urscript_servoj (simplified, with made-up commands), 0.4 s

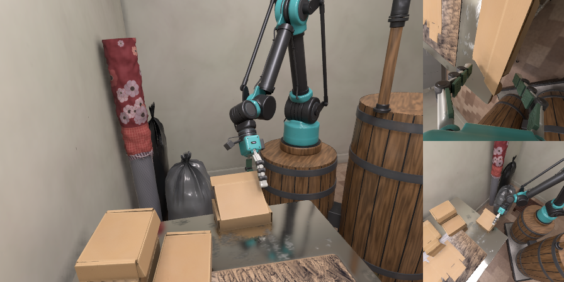R joints -82 18 147 30 71 27, 165 509 73, -42 39 -82, 63 -52 -57, 93. Camera -180 1179 535, 57 -73 -37, -80 -59 -7
servoj([-1.4330, 0.3142, 2.5621, 0.5241, 1.2382, 0.4727])
rq_move(51)

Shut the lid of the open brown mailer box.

servoj([-1.5080, 0.3517, 2.5121, 0.2728, 1.3762, 0.5629])
rq_move(52)
